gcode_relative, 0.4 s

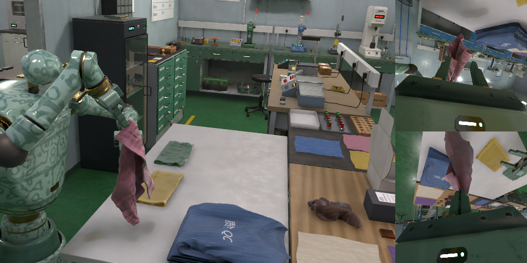R 543 -211 1224, 37 39 -85, -72 70 1, 2. L 461 41 1004, 40 -85 -34, 90 43 -1, 45. Base. Camera 974 -1239 1599, -18 92 -34, 98 21 5

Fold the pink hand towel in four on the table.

T1 G91 G1 X0.0 Y0.0 Z0.0 A0.0 B0.0 C0.0 S0.0
